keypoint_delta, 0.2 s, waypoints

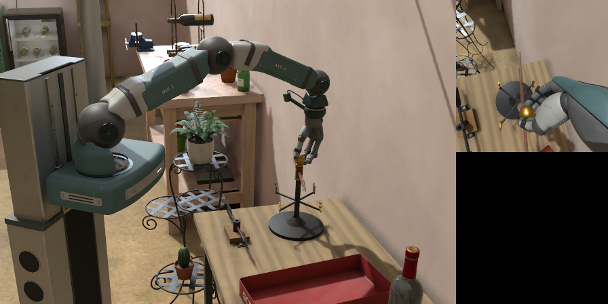R 227 657 1565, -43 80 -42, 57 60 55, 24, tips 17 26 124, 24 64 125, 7 66 125. Base. Camera 897, 0 38 93, 100 0 0

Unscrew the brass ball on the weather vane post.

R466500520582509463545491459t498518495i499492498m500492497 B500500500
